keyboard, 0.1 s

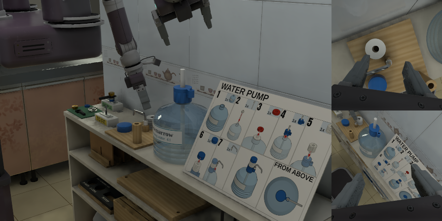R 47 131 1012, 22 73 64, 93 -36 8, 94. L -78 466 1533, 29 96 2, 9 -1 -100, 67. Base. Camera 583, 0 31 95, 100 1 0

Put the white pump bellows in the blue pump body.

L> d3 f5 w6 q5 l2
